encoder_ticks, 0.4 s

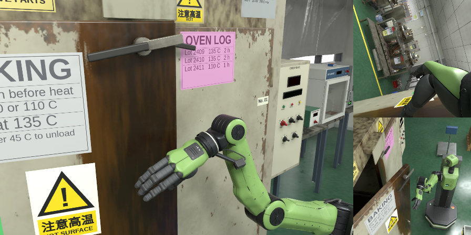R joints 107 13 53 -94 -46, 679 -332 1357, 46 -49 -74, 88 38 30, 96, tips 15 -12 123, 21 106 124, 4 106 125, -13 107 122. Torso joints 557. Camera 1035 167 1700, -61 -75 -27, -77 63 -1
3263,2193,2651,984,1530,96,15,-12,123,21,106,124,4,106,125,-13,107,122,557

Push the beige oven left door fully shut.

3179,2205,2771,1084,1402,96,15,-12,123,21,106,124,4,106,125,-13,107,122,557
